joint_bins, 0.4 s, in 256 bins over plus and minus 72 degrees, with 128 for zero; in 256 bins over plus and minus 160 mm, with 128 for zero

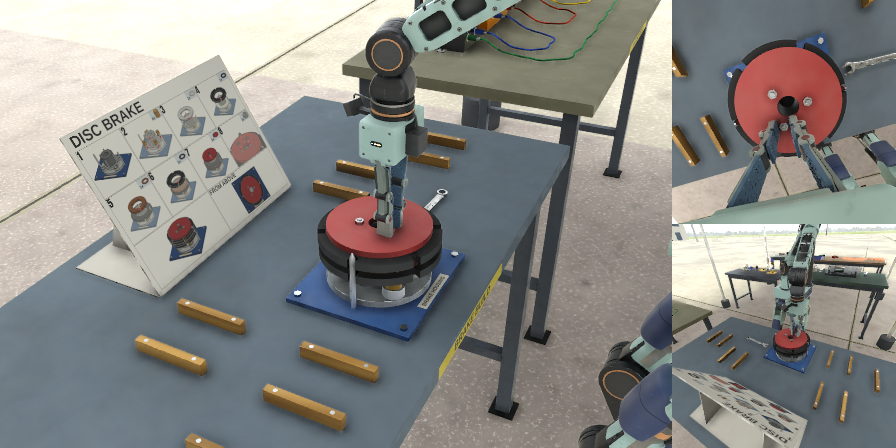R joints -55 43 -37 92 30 55 12, 500 263 138, 1 0 -100, -7 -100 0, 21. Torso joints 395. Base. Camera 102 1173 758, 40 -74 -53, -89 -46 -3

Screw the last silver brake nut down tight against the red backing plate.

141 123 147 128 113 124 53 38 128 128 128 128
